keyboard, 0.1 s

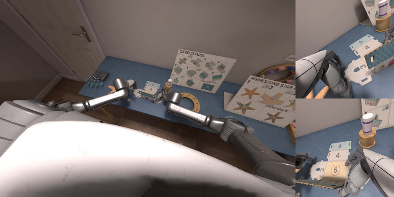R 52 733 421, -79 61 2, 36 44 82, 42, tips 12 10 130, 16 89 132, 7 47 80, -11 43 71. L -123 736 488, 8 100 -5, -31 -2 -95, 33, tips 14 -17 125, 17 -85 126, 7 -47 80, -11 -44 71. Base. Head 18 61. Camera 763, 0 88 48, 100 0 0

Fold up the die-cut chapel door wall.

R> z3 thumb 0 1 1
